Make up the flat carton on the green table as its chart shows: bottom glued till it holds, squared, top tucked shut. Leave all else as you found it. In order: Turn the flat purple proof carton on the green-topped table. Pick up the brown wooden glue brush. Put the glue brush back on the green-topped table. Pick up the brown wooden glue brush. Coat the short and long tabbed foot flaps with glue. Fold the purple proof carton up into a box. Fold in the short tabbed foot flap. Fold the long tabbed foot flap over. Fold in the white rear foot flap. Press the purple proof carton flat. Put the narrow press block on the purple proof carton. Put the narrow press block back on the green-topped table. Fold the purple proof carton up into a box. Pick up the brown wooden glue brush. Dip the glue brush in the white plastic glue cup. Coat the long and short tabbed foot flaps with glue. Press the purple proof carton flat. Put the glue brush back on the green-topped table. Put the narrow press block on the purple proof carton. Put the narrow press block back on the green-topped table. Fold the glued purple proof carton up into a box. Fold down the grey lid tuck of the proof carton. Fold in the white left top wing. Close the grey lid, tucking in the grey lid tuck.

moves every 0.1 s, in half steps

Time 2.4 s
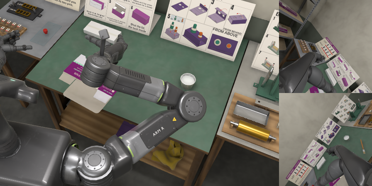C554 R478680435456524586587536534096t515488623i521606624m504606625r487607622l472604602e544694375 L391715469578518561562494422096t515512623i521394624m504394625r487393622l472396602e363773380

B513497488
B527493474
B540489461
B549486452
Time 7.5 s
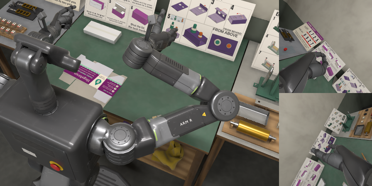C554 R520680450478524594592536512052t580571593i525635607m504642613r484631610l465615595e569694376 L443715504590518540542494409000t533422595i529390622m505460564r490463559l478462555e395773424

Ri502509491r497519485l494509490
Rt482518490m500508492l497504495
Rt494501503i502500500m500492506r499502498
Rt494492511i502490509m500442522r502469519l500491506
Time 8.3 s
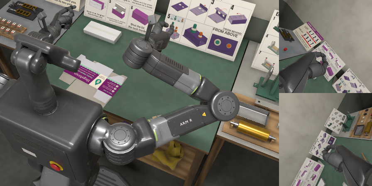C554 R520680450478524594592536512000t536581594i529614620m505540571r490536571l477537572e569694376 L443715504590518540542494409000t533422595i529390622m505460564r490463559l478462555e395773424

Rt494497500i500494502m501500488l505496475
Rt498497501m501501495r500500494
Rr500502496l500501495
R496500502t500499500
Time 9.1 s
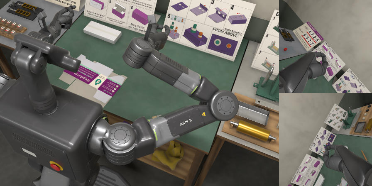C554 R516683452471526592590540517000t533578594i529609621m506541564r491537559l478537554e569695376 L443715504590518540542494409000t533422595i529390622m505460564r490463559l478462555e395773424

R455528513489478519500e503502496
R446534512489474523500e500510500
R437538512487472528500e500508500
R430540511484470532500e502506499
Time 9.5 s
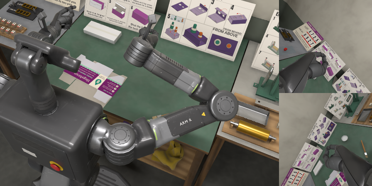C554 R505689454452527584578556527000t533578594i529609621m506541564r491537559l478537554e569696376 L443715504590518540542494409000t533422595i529390622m505460564r490463559l478462555e395773424

R421540506481466540500e498510501
R415538498479466545500e500514500
R412532493477466553500e503514496
R408524488476468560500e503512496
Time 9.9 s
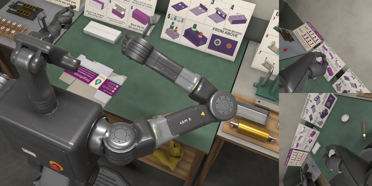C554 R488696454428518567551580532000t533578594i529609621m506541564r491537559l478537554e569698377 L443715504590518540542494409000t533422595i529390622m505460564r490463559l478462555e395773424

R409512486473470568500e503512496
R414498486472474575500e498518501
R422484489470478581500e500518500
R432472492468484586500e501516497
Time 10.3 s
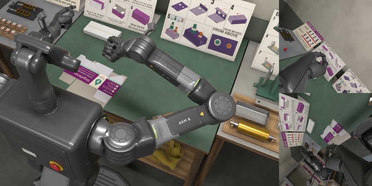C554 R471695451416490554501598519000t533578594i529609621m506541564r491537559l478537554e569701377 L443715504590518540542494409000t533422595i529390622m505460564r490463559l478462555e395773424

R447458501466490591500e501516497
R468448511465498594500e499520498
R485446525460504599500e498526501
R505446539458510602500e496530502
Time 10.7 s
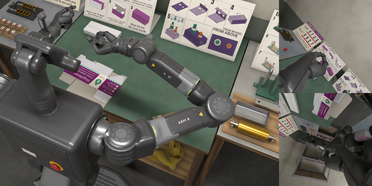C554 R466684454433456560443582496000t533578594i529609621m506541564r491537559l478537554e569704377 L443715504590518540542494409000t533422595i529390622m505460564r490463559l478462555e395773424

R522454551454514604500e494536505
R536468558449520606500
R544488561444522606500
R551510560442522605500
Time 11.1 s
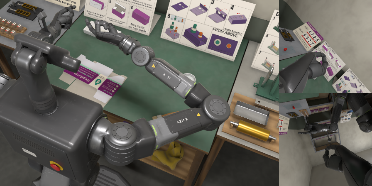C554 R475679466478450583403523488000t533578594i529609621m506541564r491537559l478537554e567710378 L443715504590518540542494409000t533422595i529390622m505460564r490463559l478462555e395773424

R552538559438522607500
R551562551434522609500
R544586541433522605500
R536606529430524604500
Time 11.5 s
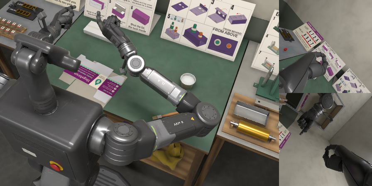C554 R486693477514489598412454507000t533578594i529609621m506541564r491537559l478537554e562724381 L443715504590518540542494409000t533422595i529390622m505460564r490463559l478462555e395773424

R527620516432524599500
R518634500430526595500
R509642487431526588500
R500642471432526581500
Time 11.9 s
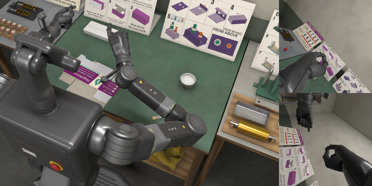C554 R489721476520544588455424548000t533578594i529609621m506541564r491537559l478537554e554740380 L443715504590518540542494409000t533422595i529390622m505460564r490463559l478462555e395773424

R492640460434526571500e452568483
R486632451435526564500e454560482
R481618445440526555500e457552483
R475610439444524549500
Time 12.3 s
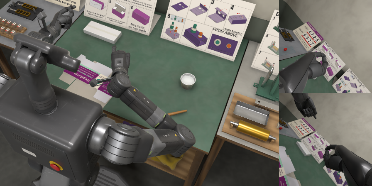C554 R486747466505581559496441581000t533578594i529609621m506541564r491537559l478537554e545753376 L443715504590518540542494409000t533422595i529390622m505460564r490463559l478462555e395773424

R474594437448522540500
R474582437454520533500
R476566440458516529500
R479556446465514523500
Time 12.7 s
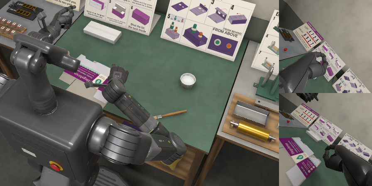C554 R481763453491594533517469594000t533578594i529609621m506541564r491537559l478537554e538761371 L443715504590517540542494409000t533422595i529390622m505460564r490463559l478462555e395773424

R482542453471510518500
R486532462477508513500
R490520474484506508500
R493510486489504505500
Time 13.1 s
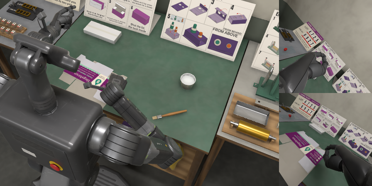C554 R478769446485597520524484596000t533578594i529609621m506541564r491537559l478537554e534764369 L443715504590517540542494409000t533422595i529390622m505460564r490463559l478462555e395773424

R497502495
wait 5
R502498499
hold
hold
hold
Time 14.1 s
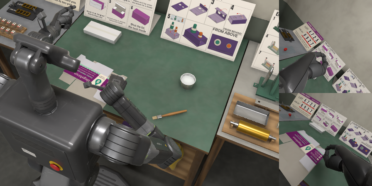C554 R478769446484597519524485596000t533578594i529609621m506541564r491537559l478537554e533765369 L443715504590517540542494409000t533422595i529390622m505460564r490463559l478462555e395773424

R500536500 L490522494503508512500e443500496
R502574499 L479544488508518525500
R501602497e507514444 L469560486509524533500
R499594498e504510452 L467558487509526533500
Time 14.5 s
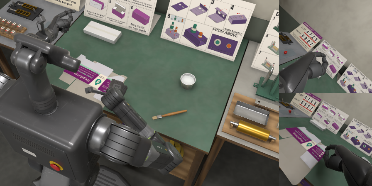C554 R478780446485597519524485596000t533578594i529609621m506541564r491537559l478537554e534766363 L440722502590528533534502406000t533422595i529390622m505460564r490463559l478462555e381773422

R499564498e501506471 L469558486509524533500
R502528499 L470558488509524533500
L471556490509524533500
L471556490507524534500
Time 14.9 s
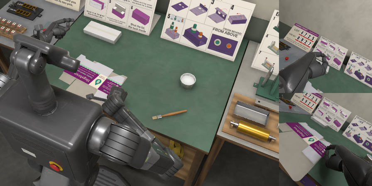C554 R478789446485597519524485596000t533578594i529609621m506541564r491537559l478537554e534767359 L434734499587546521517513402000t533422595i529390622m505460564r490463559l478462555e362769417

L471554490507524534500
L471554490507524534500
L472552491510526535500
L474550492509526533500
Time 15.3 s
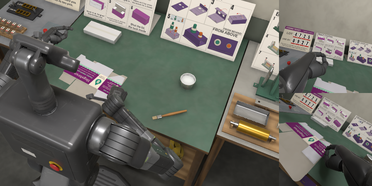C554 R478789446485597519524485596000t533578594i529609621m506541564r491537559l478537554e534767359 L428745497577563511497520402000t533422595i529390622m505460564r490463559l478462555e348762415

L472550493509524533500
L474548492509524533500
L474550492510524535500
L475548494509524533500
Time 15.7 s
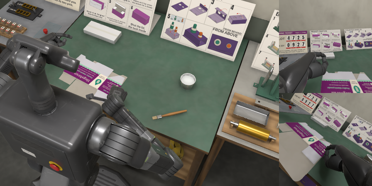C554 R478789446485597519524485596000t533578594i529609621m506541564r491537559l478537554e534767359 L422756495562578504476523406000t533422595i529390622m505460564r490463559l478462555e338754415

L476546496507524534500
L478546495507524534500
L478544495510524535500
L478548495509524533500
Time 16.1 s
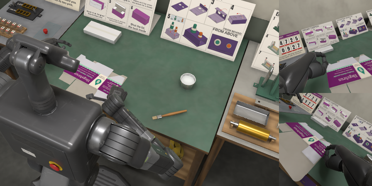C554 R478789446485597519524485596000t533578594i529609621m506541564r491537559l478537554e534767359 L416765494544590500457521412000t533422595i529390622m505460564r490463559l478462555e333747417

L480560496509524533500
L483576497507520530500
L490594498505514520500
L495602498502508510500e517530481
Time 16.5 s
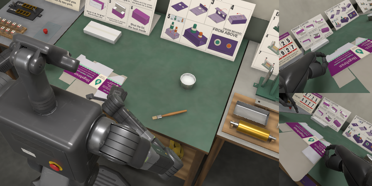C554 R478789446485597519524485596000t533578594i529609621m506541564r491537559l478537554e534767359 L412779493526597500442516420000t533422595i529390622m505460564r490463559l478462555e331744419

L499574498
L502532499501500502500
hold
hold
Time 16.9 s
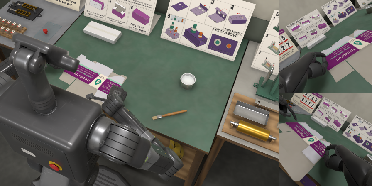C554 R478789446485597519524485596000t533578594i529609621m506541564r491537559l478537554e534767359 L411789493524597500440515421000t533422595i529390622m505460564r490463559l478462555e333748416

hold
L502498499
hold
L504496498
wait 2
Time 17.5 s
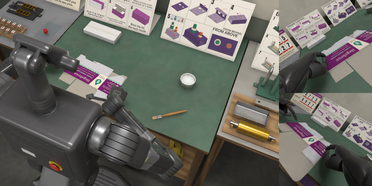C554 R478789446485597519524485596000t533578594i529609621m506541564r491537559l478537554e534767359 L412789493524597500441515421000t533422595i529390622m505460564r490463559l478462555e333748416

hold
R500516504 L500514504
R501532506 L500530504
R500536504 L500536504
R501526502 L501526502
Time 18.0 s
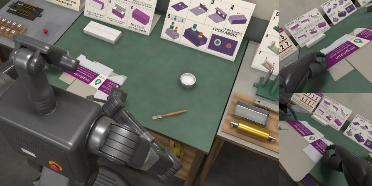C554 R478793446485597519524485596000t533578594i529609621m506541564r491537559l478537554e533768358 L411793494524597500440515421000t533422595i529390622m505460564r490463559l478462555e334750416

R502520499 L501520502
R502518499 L502518499
R502512499
hold
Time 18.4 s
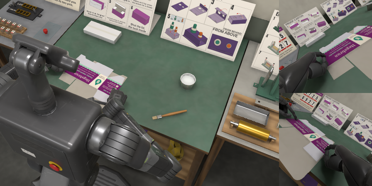C554 R477796446484597520524484596000t533578594i529611620m506541564r491537559l478537554e533768356 L411796494525597501441516421000t533422595i529389621m505460564r490463559l478462555e335751415

R503506501i499498501 Li500500499
hold
Li500502500
Ri499497502 Le492488511
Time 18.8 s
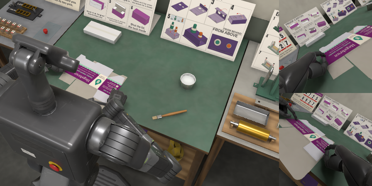C554 R477796446484597520524484596000t533578594i529611620m506541564r491537559l478537554e533768356 L411796494525597501441516421000t533422595i529388620m505460564r490463559l478462555e335751415

L503502501e476464525
Le467442538
Li499503502e468432544
Le474432543
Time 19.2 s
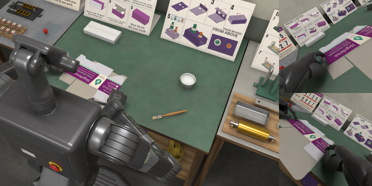C554 R477796446484597521524484596000t533578594i529611621m506541564r491537559l478537554e533768356 L411796494525597501441516421000t533422595i529389620m505460564r490463559l478462555e330742421

Li499503502e479436541
Li499504502e485442538
Le490448536
Le493452532
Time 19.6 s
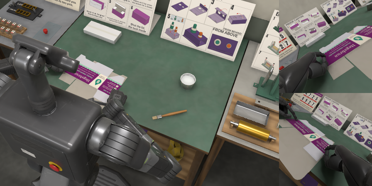C554 R477796446484597521524483596000t533578594i529611621m506541564r491537559l478537554e533768356 L411796494525597501441516421000t533422595i529389621m505460564r490463559l478462555e327731428

R516506510497498499500 L498504487i500503501
R530506521497496499500 L498504472498496501500
R546506531496496500500i499497501 L499504456496494502500
R550504536496494500500 L501504446496494502500
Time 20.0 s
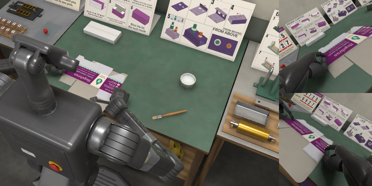C554 R481796450484597521522483596000t533578594i530610622m506541564r491537559l478537554e536767357 L411796490525597502442516420000t533422595i529388621m505460564r490463559l478462555e325727428

R553506541496494500500i498497501e534474526 L504504438496494502500i500505501
R552506548496494500500e532472529 L508504432498494501500
R549506552496494500500e527472534 L515504429499492503500i500506502
R546506556496492500500i497498501 L518504425499492503500e494528450
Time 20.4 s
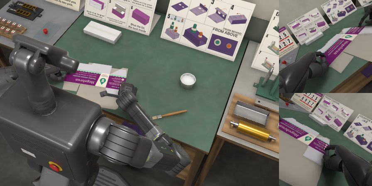C554 R490796458483597519518484597000t533578594i530609622m506541564r491537559l478537554e541762361 L412796478525597503446517417000t533422595i528389621m505460564r490463559l478462555e322729419

R544506559497492499500 L525504422496492502500i501506502e500538445
R538506562497492499500 L530504419496492502500e507546441
R532506562496492500500 L538504418496492502500
R526506563496492500500 L546506416497492504500
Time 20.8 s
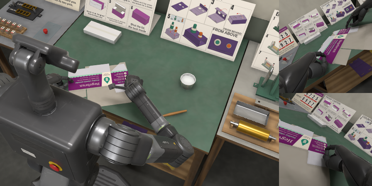C554 R496796469483597518512483598000t533578594i529610622m506541564r491537559l478537554e544757369 L417796464525597504451517414000t533422595i529390621m505460564r490463559l478462555e323738408

R518506562496492500500i498498500 L554504417497492504500i499506502
R513506560497492499500 L560504421497492504500i499506503
R505506557497492499500 L566504424496492502500
R499506554497492499500i498497501 L570506429496492502500
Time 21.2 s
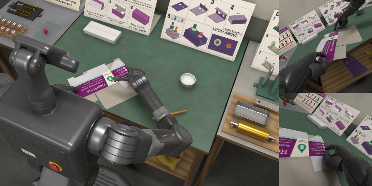C554 R499796480482597517506484598000t533578594i528610621m506541564r491537559l478537554e543754378 L427796449525597506456516412000t533422595i529389621m505460564r490463559l478462555e332752394

R492506548498492501500 L574506436496492502500
R487506544498492501500i499496502 L577506439496492502500e584566444
R484506536497492499500 L578504445496494502500
R481506534496494500500i500497502 L577504452497494504500
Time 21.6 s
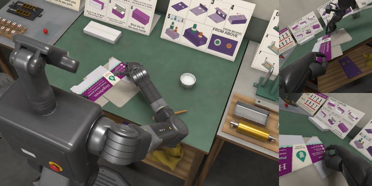C554 R496796488480597517501483599000t533578594i527609621m506541564r491537559l478537554e539752385 L441796438525597507461517409000t533422595i528389621m505460564r490463559l478462555e347764382

R478506528496494500500i501498501 L576506459497494504500i501506502
R479508521497494499500 L574506465496494502500
R478508515497494499500 L569506472496496502500
R479506512497494499500 L562506477496496502500e566526495
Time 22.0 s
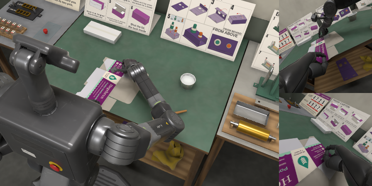C554 R492796493480597516497483599000t533578594i529610621m506541564r491537559l478537554e536750390 L454796431525597508465517408000t533422595i529390622m505460564r490463559l478462555e363771374

R485506510 L544506486e542518509
Le521510512
hold
Li500505501
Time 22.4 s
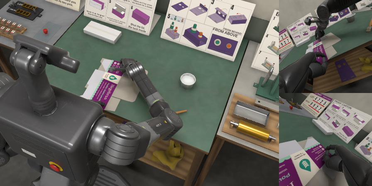C554 R490796494479597516496483598000t533578594i529610621m506541564r491537559l478537554e535750392 L459796429524597509467517407000t533422595i529390621m505460564r490463559l478462555e368773375

hold
R500504500 L502504499
R500496500 L500496500
R501480502 L494484505i500506502
R501452502 L481464520
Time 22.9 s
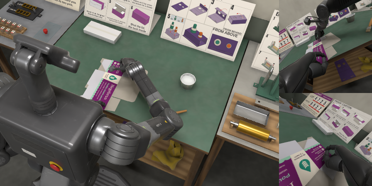C554 R490795494480597515496484599000t533578594i528608622m506541564r491537559l478537554e535750392 L459795429524597508466516407000t533422595i529393622m505460564r490463559l478462555e368774375

R505426496e526470508 L463450544498502501500i500502501
R514412478i500502499 L446448568498508501500i500496499
R529418453 L437458583500516500500i500495499
R543436431 L442470587501530502500i500496499
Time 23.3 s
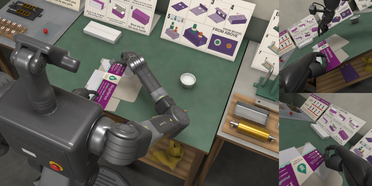C554 R493780490480597515496484599000t533578594i528609622m506541564r491537559l478537554e542745391 L450787440524597506462515409000t533422595i529392622m505460564r490463559l478462555e362773386

R553456415 L454480584501538502500e406450629
R558464408 L464488579500544500500
R558466408 L471492574499542498500
R557464406 L474494572499544498500
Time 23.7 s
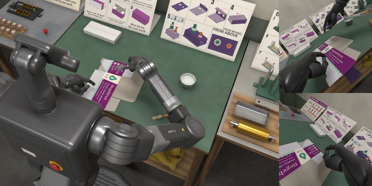C554 R503772474480597515496484599000t533578594i528610621m506541564r491537559l478537554e554742376 L443784456524597500439515422000t533422595i529390622m505460564r490463559l478462555e345762409

R557466406 L477496573500542500500
R559464405 L480496574500544500500
R550470419 L482496573497542499500
R530480450 L482496575497542499500e493444570
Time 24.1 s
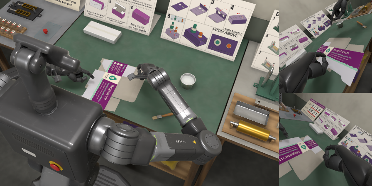C554 R513766457480597515496484599000t533578594i528610621m506541564r491537559l478537554e564736359 L439783469523597493419515443000t533422595i529390622m505460564r490463559l478462555e337747427

L482496575499542498500e510466559
Re504492500 L485496576500544500500e528486553
R501500502 L486496578500544500500
L490496576500544500500
